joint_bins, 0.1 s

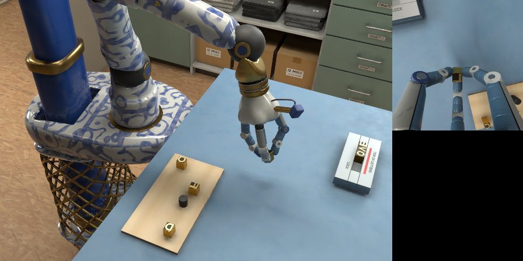R joints -85 -23 -98 109 -34 52 143, 469 -215 947, 29 -15 -95, -77 -63 -13, 17, tips 0 -17 146, 14 8 146, -13 8 145. Torso joints 401. Base. Camera 504 -903 1604, -21 72 -66, 96 27 0

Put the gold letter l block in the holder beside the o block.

104 118 116 115 120 133 131 3 128 128 128 128 128 128 128 128 128 128 128 128 128
